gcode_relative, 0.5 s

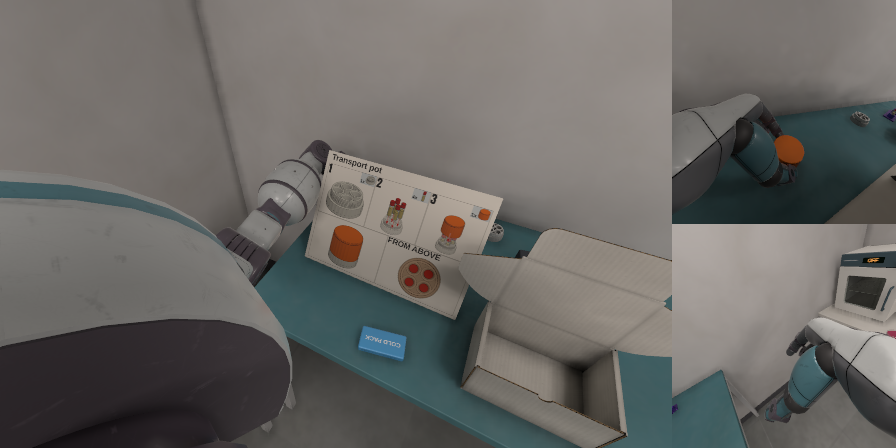R 762 -646 430, 29 57 -77, 88 -47 -1, 68, tips 21 -2 154, 21 118 155, 9 54 93. L 724 612 35, 15 -69 -70, -98 -22 1, 31, tips 21 -21 153, 22 -92 154, 9 -54 90. Base. Head 52 43. Camera 106 65 683, 45 57 -68, 79 -62 0

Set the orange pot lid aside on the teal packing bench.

T2 G91 G1 X-10.6 Y38.0 Z47.2 A0.0 B0.0 C0.0 S16.3
T2 M100 (thumb) 0.4 -4.1 -2.2
T2 M100 (index) 0.6 3.3 -1.7
T2 M100 (middle) 0.1 -0.4 -6.1
